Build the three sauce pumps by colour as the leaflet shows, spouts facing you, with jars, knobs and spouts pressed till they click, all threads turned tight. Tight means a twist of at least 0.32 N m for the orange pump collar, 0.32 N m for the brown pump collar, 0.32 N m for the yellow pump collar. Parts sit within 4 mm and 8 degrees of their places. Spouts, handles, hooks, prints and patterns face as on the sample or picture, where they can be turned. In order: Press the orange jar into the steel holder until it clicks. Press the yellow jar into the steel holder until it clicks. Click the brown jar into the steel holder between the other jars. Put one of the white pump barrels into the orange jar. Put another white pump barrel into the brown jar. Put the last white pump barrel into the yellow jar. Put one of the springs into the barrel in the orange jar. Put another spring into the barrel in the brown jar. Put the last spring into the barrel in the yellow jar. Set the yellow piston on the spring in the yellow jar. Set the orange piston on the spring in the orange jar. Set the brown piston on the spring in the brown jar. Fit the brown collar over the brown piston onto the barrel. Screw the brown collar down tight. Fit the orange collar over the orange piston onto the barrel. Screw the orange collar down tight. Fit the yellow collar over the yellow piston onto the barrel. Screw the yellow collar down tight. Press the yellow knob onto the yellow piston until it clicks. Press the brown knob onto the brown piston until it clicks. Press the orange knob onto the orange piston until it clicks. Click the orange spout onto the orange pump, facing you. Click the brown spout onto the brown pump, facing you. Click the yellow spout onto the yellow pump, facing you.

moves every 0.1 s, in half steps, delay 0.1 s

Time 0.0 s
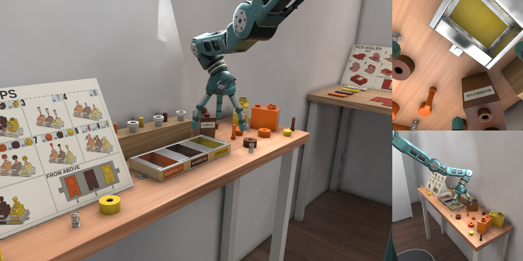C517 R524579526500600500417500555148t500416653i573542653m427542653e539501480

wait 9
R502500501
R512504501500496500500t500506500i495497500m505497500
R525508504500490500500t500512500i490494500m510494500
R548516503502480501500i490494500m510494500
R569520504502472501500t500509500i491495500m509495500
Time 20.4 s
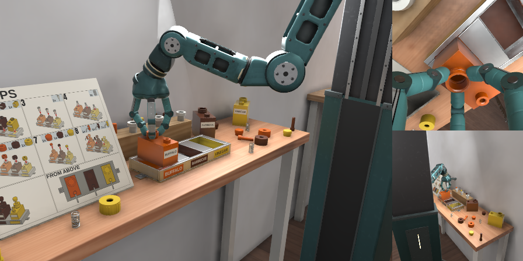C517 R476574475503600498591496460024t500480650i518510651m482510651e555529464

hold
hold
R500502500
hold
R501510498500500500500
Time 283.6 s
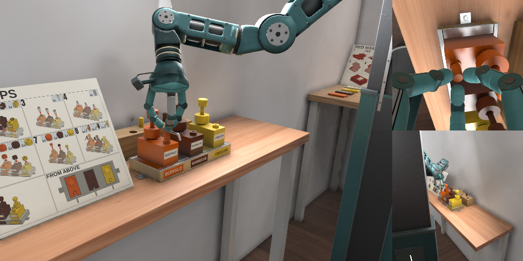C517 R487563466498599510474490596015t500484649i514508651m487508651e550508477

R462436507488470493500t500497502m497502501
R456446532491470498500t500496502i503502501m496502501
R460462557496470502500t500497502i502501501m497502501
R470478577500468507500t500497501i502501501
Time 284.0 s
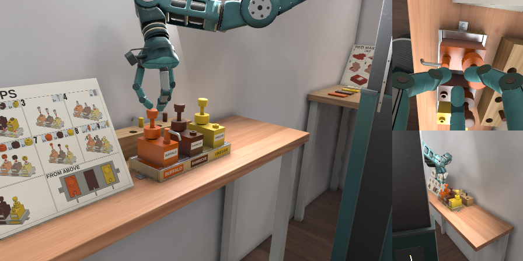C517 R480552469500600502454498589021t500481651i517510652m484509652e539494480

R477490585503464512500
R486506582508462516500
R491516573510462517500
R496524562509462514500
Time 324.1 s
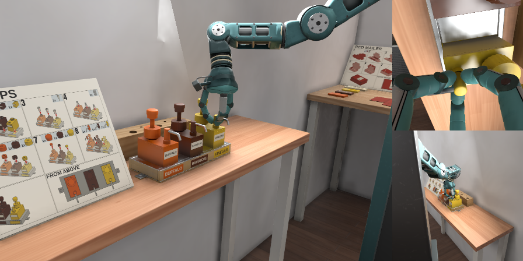C517 R520572504496599512480487597008t500489649i512507650m489506650e582502506

Ri501500500m499500500
R502502501t500500499
hold
hold
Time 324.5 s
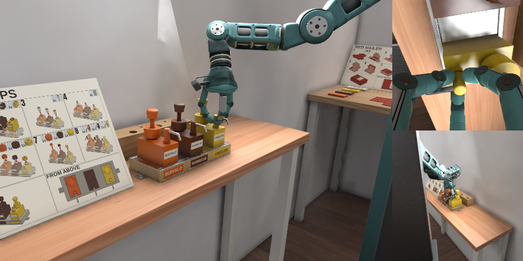C517 R520571505497599512480487597013t500487650i514508651m487507651e583503506

R500484500t500499499i500500499m499501499
R498464499t500490501i507504500m491505500
R498444489494500498500t500480502i515509500m483510500
R498432479487500498500t500472502i519511501m479512501
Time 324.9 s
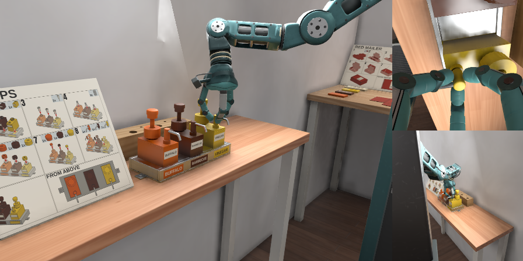C517 R520568505497599512480487597017t500483650i515509651m486508651e584503506

R495416474484508498500t500477501i518511501m482511501
R491408476487520498500t500488501
R490416483491530498500t500497501m495503501
R493436490494532498500
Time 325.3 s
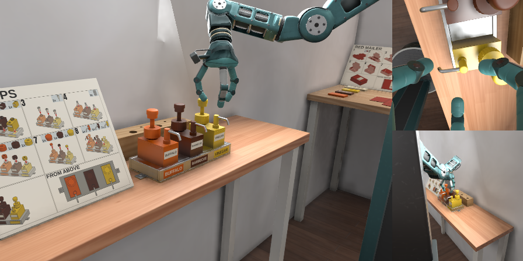C517 R519552500499600503486496599067t500456652i535520652m465520652e582502506

R495466496496526499500t500501500
R498488499497518500500
R500502500500510500500
hold
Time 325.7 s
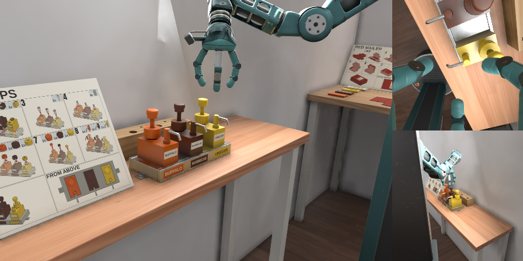C517 R518543498500600500505500600070t500457652i537521652m463521652e583502507

hold
hold
hold
hold
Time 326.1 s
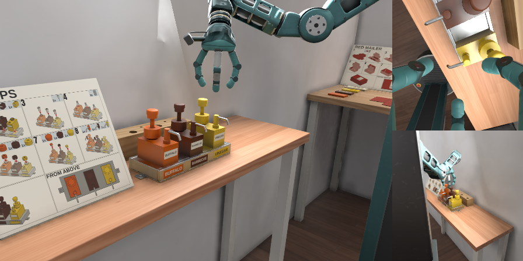C517 R518544498500600501506499600069t500457652i537521652m463521652e583502507

hold
hold
hold
hold
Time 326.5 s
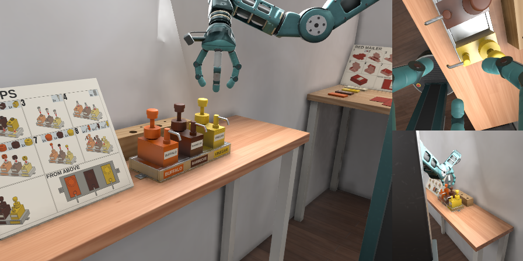C517 R518544498500600501506499600069t500457652i537521652m463521652e583502507

hold
hold
hold
hold
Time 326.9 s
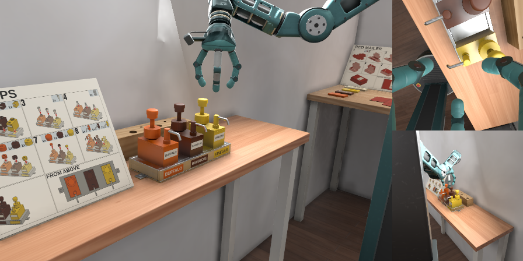C517 R518544498500600501506499600069t500457652i537521652m463521652e583502507

done
